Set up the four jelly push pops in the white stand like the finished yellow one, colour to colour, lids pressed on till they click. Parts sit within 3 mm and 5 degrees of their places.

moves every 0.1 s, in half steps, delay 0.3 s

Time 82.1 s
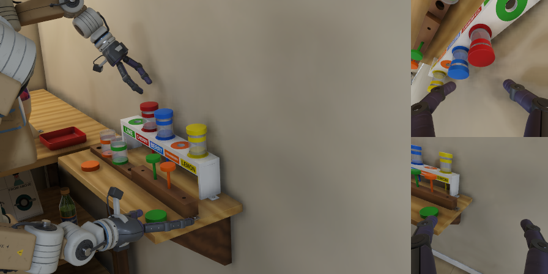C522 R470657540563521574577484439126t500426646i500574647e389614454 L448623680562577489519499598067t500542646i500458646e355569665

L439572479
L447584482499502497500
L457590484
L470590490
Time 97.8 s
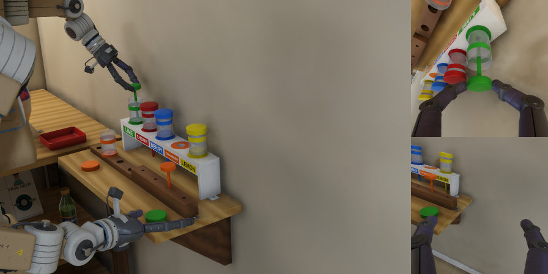C522 R470657541564521574577484439126t500426646i500574647e389614454 L440629700563577488519500598034t500526646i500475646e369561662

L498510495
L500508496
L498508495
L498508495
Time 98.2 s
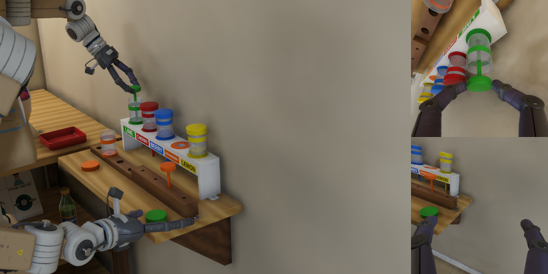C522 R470657541564521574577484439126t500426646i500574647e389614454 L440631700562578488519500598034t500526646i500475646e371562661

L498508495
L500508496
L500508496
L498508495
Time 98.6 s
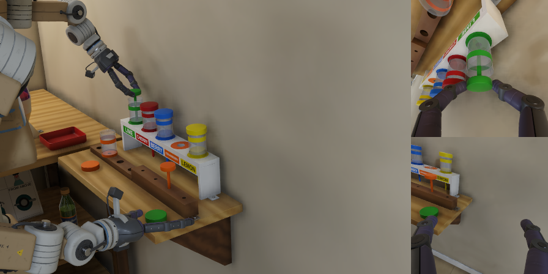C522 R470657541564521574577484439126t500426646i500574647e389614454 L440634700562578488519500598034t500526646i500475646e371563660

L498506495
hold
L500498496
hold
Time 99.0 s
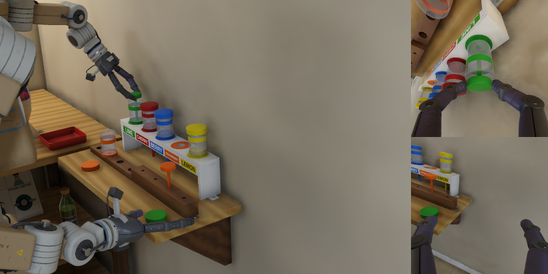C522 R470657541564521574577484439126t500426646i500574647e389614454 L440636700562578488519500598034t500526646i500475646e372565660

hold
L497496497
Lt500492498i500511497
Lt500498499i500503499
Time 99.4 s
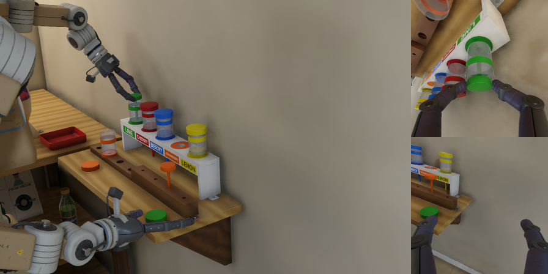C522 R470657541564521574577484439126t500426646i500574647e389614454 L441637700562578488519500598034t500526646i500475646e372565660

Lt500501500i500499500
Lt500503500i500497500
Lt500505500i500495500
Lt500506500i500494500
Lt500504500i500496500
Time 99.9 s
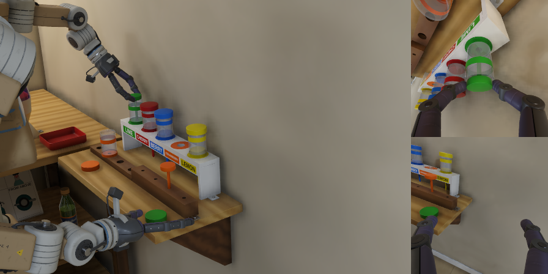C522 R470657541564521574577484439126t500426646i500574647e389614454 L440637700562578488519500598037t500527646i500473646e372565660

hold
hold
hold
L497478490t500507500i500493500
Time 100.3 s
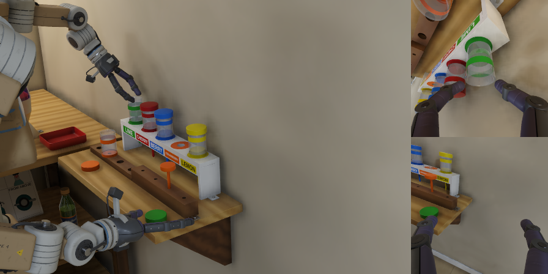C522 R470657541564521574577484439126t500426646i500574647e389614454 L440637700562578488519500598048t500533646i500468646e372565660

L498462480t500510500i500490500
L496462462498500499500
L490468451
L488478441
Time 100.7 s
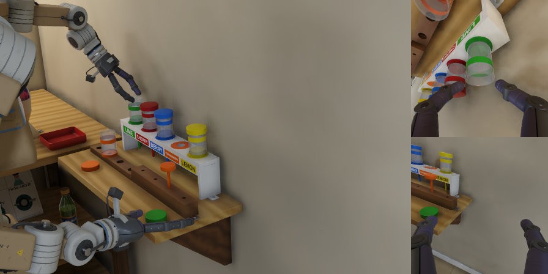C522 R470657541563521574577484439126t500426646i500574647e389614454 L440635700562578488519500598054t500536646i500466647e369564661

L487494417500502500500
L487508395501502498500
L486520386
L486526386499504497500
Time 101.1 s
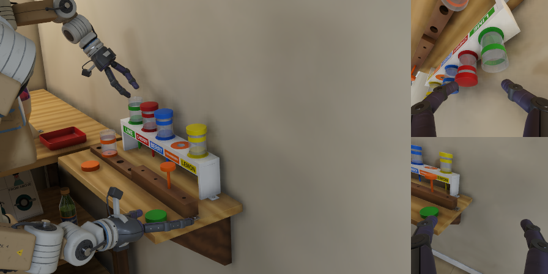C522 R470656541563521574577484439126t500426646i500574647e389614454 L439630690562578488519500598067t500542646i500459646e351570665

L488530391
L490534394
L493536396
L498536395498504499500
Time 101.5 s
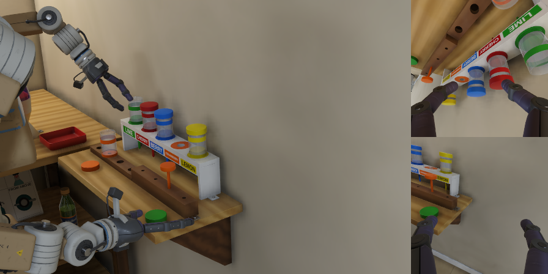C522 R470657540563521574577484439126t500426646i500574647e389614454 L436635668562577488520499598068t500543646i500458646e339578664

L503538393
L510538398
L516542398
L523542401501502498500
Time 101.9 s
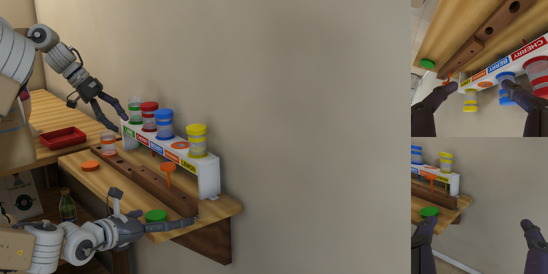C522 R470657541564521574577484439126t500426646i500574647e389614454 L435643646562577487521500598068t500543646i500458646e338586660

L530544402
L534542406
L540542408500502500500
L542544414
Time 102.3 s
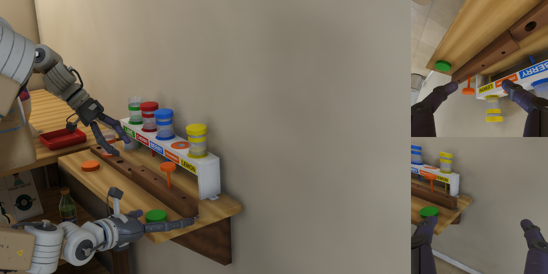C522 R470657540564521574577484439126t500426646i500574647e389614454 L439652626562577486522500597068t500543646i500458646e344597653

L546544415
L547542418501500498500
L542536429
L532528444
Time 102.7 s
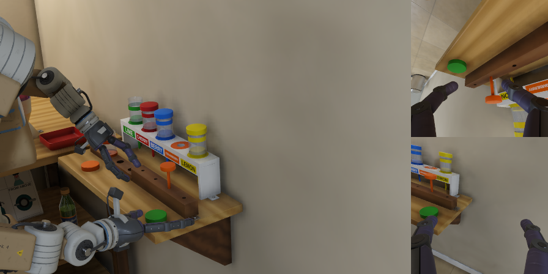C522 R470657540564521574577484438126t500426646i500574647e389614454 L448662607562577485523500597068t500543646i500458646e355606642

L523518460
L515512474
L506504490
hold
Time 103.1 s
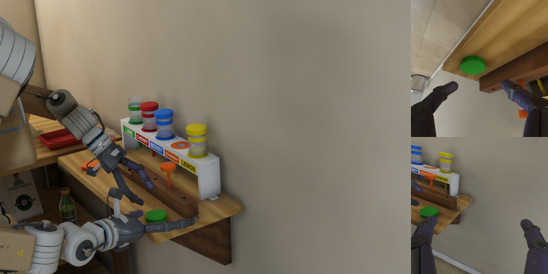C522 R470657540564521574577484438126t500426646i500574647e389614454 L456670594562577485524500597068t500543646i500458646e363611632

hold
hold
hold
L497498501
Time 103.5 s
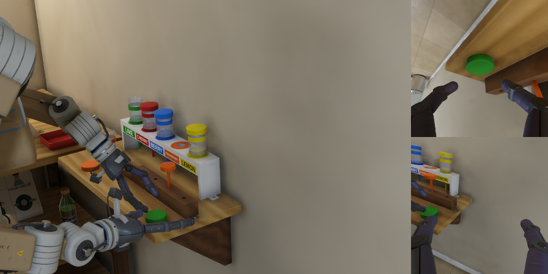C522 R470657540563521574577484439126t500426646i500574647e389614454 L458671591563577485523500597068t500543646i500458646e364611631

L498498504500502500500
hold
L497498501
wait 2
L505514498
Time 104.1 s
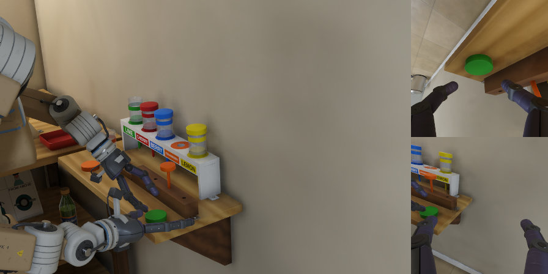C522 R470657540563521574577484439126t500426646i500574647e389614454 L458671592562577485524500597068t500543646i500458646e364611631

L512532496
L513540495
L510534496
L503526497
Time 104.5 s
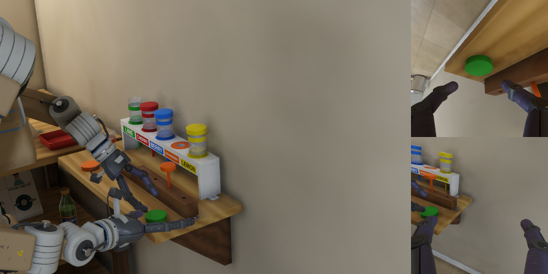C522 R470657540564521574577484439126t500426646i500574647e389614454 L458674592562577485524500597068t500543646i500458646e365611630

L501516498
hold
L498500499
hold
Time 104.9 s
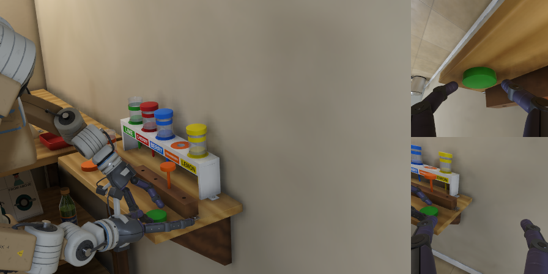C522 R470657540564521574577484438126t500426646i500574647e389614454 L460681591562577485524500597068t500543646i500458646e367612626

hold
Lt500495500i500505500
hold
Lt500495500
Lt500495500i500505500
Lt500495500i500505500
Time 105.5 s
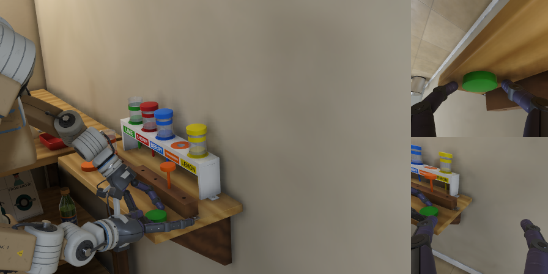C522 R470657540563521574577484439126t500426646i500574647e389614454 L461681591562577485524500597064t500540646i500460646e367612626

Lt500495500i500505500
Lt500495500i500505500
Lt500499500i500501500
Lt500495499i500509499
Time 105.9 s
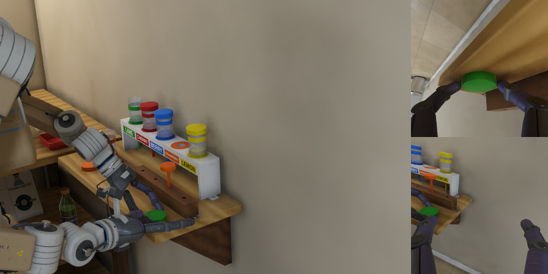C522 R470657540563521574577484439126t500426646i500574647e389614454 L460681591562577485524500597052t500533646i500464647e367612626

Lt500490498i500517497
Lt500487497i500522495
Lt500487497i500520495
L497486501t500485497i500521495
L496466505
L491444518
L483428536
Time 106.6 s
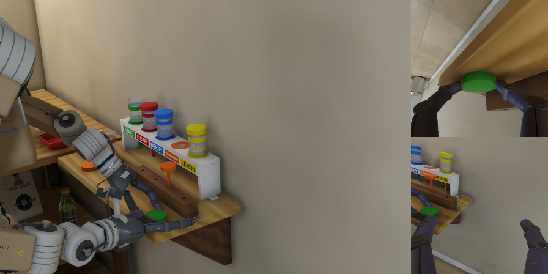C522 R470657540563521574577484439126t500426646i500574647e389614454 L460681591562577485524500597049t500532646i500467646e367612627

L474426558498498499500
L466430577
L460438592
L458444597500500500500e457454569
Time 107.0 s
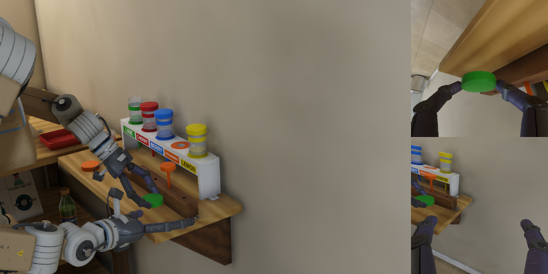C522 R470657540563521574577484439126t500426646i500574647e390614454 L457668598563576485524500597049t500532646i500467646e362609635

L455452598
L455458598
L456458601500498500500
L457458599
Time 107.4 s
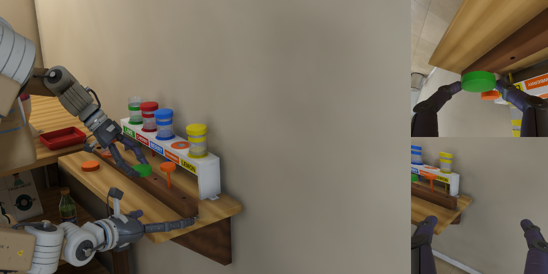C522 R470657540563521574577484439126t500426646i500574647e390614454 L449656618563576485523500597049t500532646i500467646e352601648

L457458599
L457458599499498502500
L459458600
L462458603
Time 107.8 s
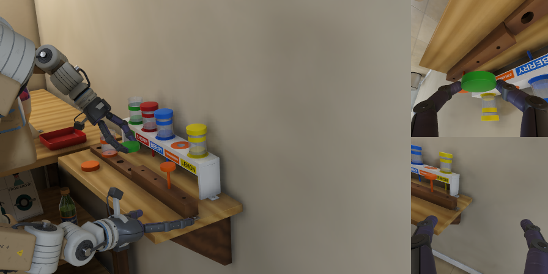C522 R470657540563521574577484439126t500426646i500574647e390614454 L440648639563576486522500598049t500532646i500467646e341591657

L468460604
L476460605502498501500
L487462605
L501462608
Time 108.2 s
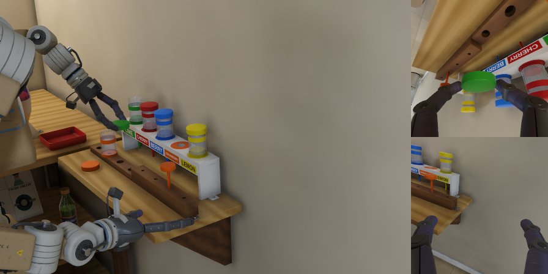C522 R470657541563521574577484439126t500426646i500574647e389614454 L432640661563576486521500598049t500532646i500467646e334581662

L519468605
L535476599500498500500
L539484583
L532496559e606452490
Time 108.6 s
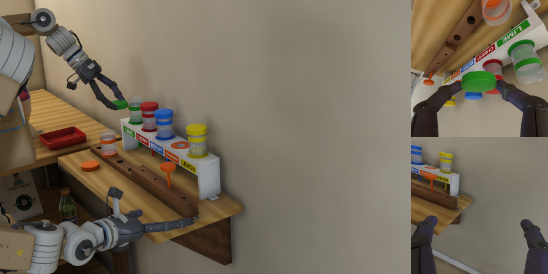C522 R470657541564521574577484438126t500426646i500574647e389614454 L432633683563576487520500598049t500532646i500467646e342574665

L526504543e614454475
L514508534e595470470
L508506523e560490475
L502504512e528502484
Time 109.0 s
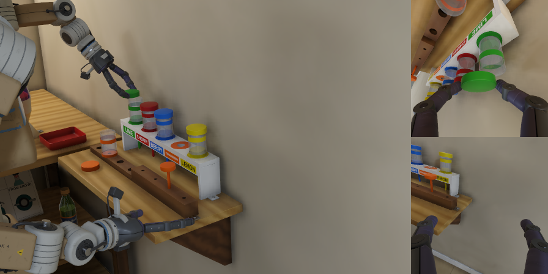C522 R470657541564521574577484438126t500426646i500574647e389614454 L439633697564576486520502598049t500532646i500467646e365565663

L499502502502498501500e511504494
hold
L498498495
hold
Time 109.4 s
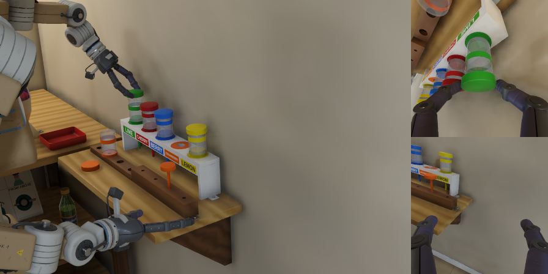C522 R470657541564521574577484439126t500426646i500574647e389614454 L440634701563576487519500598049t500532646i500467646e372564660

hold
hold
hold
hold
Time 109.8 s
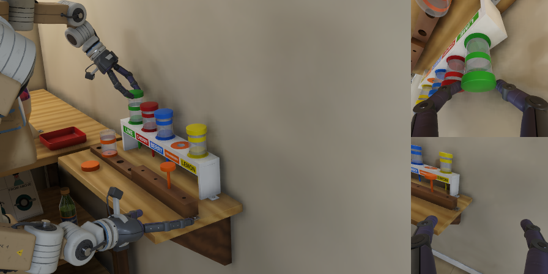C522 R470657541564521574577484439126t500426646i500574647e389614454 L440634701563576488519500598049t500532646i500467646e372564660

L500500494503500499500
L500502494504500500500
L498506495
L498506495
L498508495
L498508495
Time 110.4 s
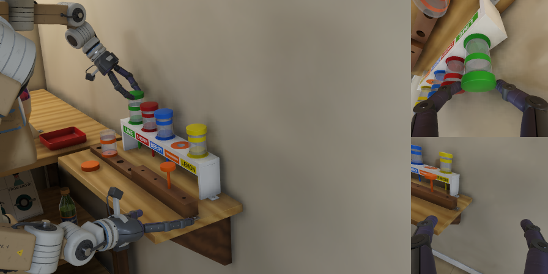C522 R470657541564521574577484439126t500426646i500574647e389614454 L440635701563577489519498598049t500532646i500467646e372565660

L498508495
L500506496
L500502496
hold
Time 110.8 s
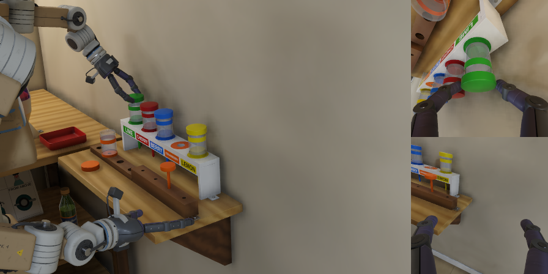C522 R470657541564521574577484439126t500426646i500574647e389614454 L440638701563577489519498598049t500532646i500467646e372566659

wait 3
Lt500491498i500513498
Lt500498500i500502500
Lt500502500i500498500
Lt500504500i500496500
Lt500506500i500495500
Lt500506500
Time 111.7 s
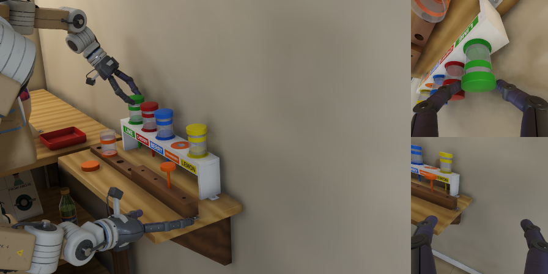C522 R470657541564521574577484439126t500426646i500574647e389614454 L440639701563577489519498598053t500534646i500465647e373566659

Lt500503500i500498500
hold
L498490495i500501500
L498480495
L498472495
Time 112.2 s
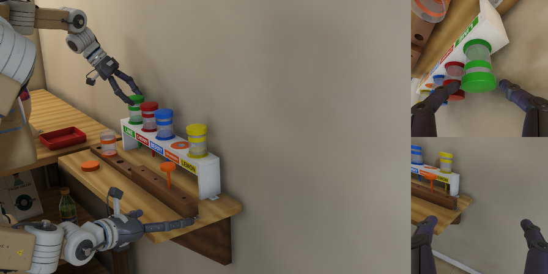C522 R470657541564521574577484439126t500426646i500574647e389614454 L440639701563577489519498598062t500539646i500461647e373567659

L494474493
L492482492e501492503
hold
hold
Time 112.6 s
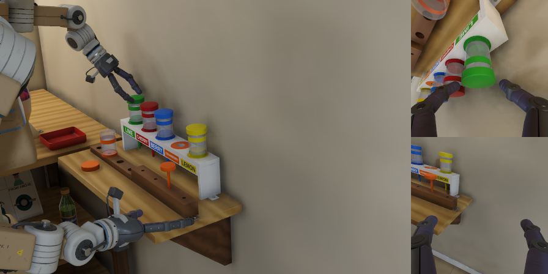C522 R470657541564521574577484439126t500426646i500574647e389614454 L440635701563577489519498598061t500539646i500461647e371564660

hold
hold
hold
L498496495t500490500i500510500
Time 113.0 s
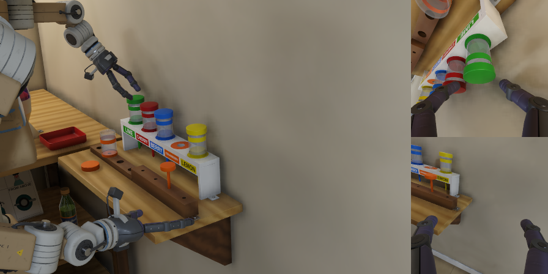C522 R470657541564521574577484439126t500426646i500574647e389614454 L440634700563577489519498598061t500539646i500462647e372564660

Lt500488500i500512500
Lt500488500i500512500
Lt500487500i500512500
Lt500492500
Lt500495499i500506499
Lt500497500i500503500
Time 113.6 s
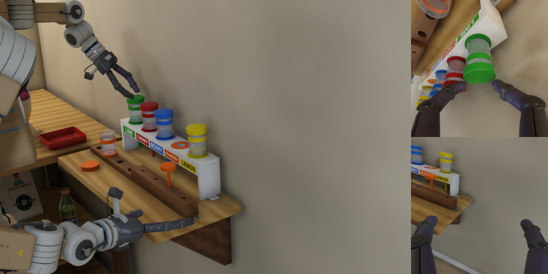C522 R470657541564521574577484439126t500426646i500574647e389614454 L440634700563577489519498598035t500525646i500474647e372564660

Lt500496499i500504499
Lt500492498i500511497
Lt500499500i500501500
Lt500495499i500507498
Lt500503501i500497502
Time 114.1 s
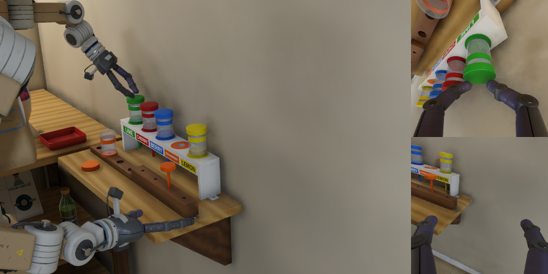C522 R470657541564521574577484439126t500426646i500574647e389614454 L440634700563577489519498598018t500517645i500483646e372564660

L498498495
L499500493
L499504493
L496510494
L495514496
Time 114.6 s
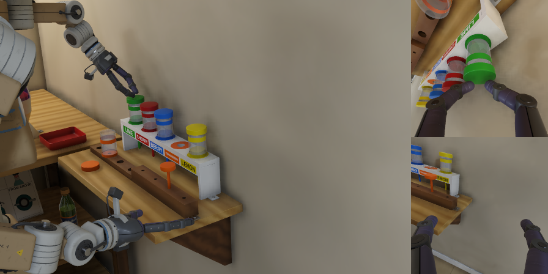C522 R470657541564521574577484439126t500426646i500574647e389614454 L440635700563577489519498598017t500517646i500484647e372564660

L494518498
L494522498
L494524498
L494524498t500495499i500506499
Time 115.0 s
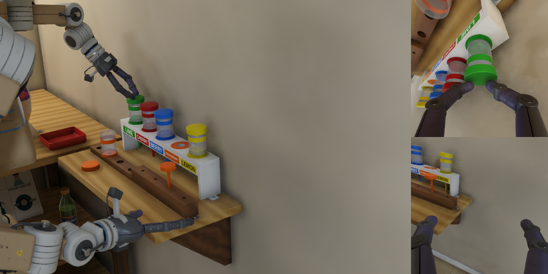C522 R470657540564521574577484438126t500426646i500574647e389614454 L440635700564576489519498598017t500518646i500484646e372565660

L494524498t500491497i500513496
Lt500487495i500518493
hold
Lt500503502i500491503
